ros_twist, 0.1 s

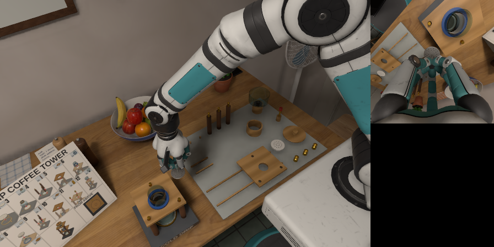R 447 312 263, 0 -1 -100, 100 0 0, 8, tips 0 -13 146, 11 -4 146, 7 9 146, -7 10 146, -13 -4 146. Base. Camera -6 464 949, 62 -29 -73, -51 -85 -10

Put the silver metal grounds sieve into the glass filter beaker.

twist: {linear: {x: -0.052, y: 0.220, z: 0.027}, angular: {x: 0.00, y: 0.00, z: 0.00}}
gripper: {position: 0.000}
thumb: {thumb_x: 0.000, thumb_y: 0.000, thumb_z: 0.000}
index: {index_x: 0.000, index_y: 0.000, index_z: 0.000}
middle: {middle_x: 0.000, middle_y: 0.000, middle_z: 0.000}
ring: {ring_x: 0.000, ring_y: 0.000, ring_z: 0.000}
little: {little_x: 0.000, little_y: 0.000, little_z: 0.000}
cmd_vel: {linear: {x: 0.000, y: 0.000}, angular: {z: 0.00}}
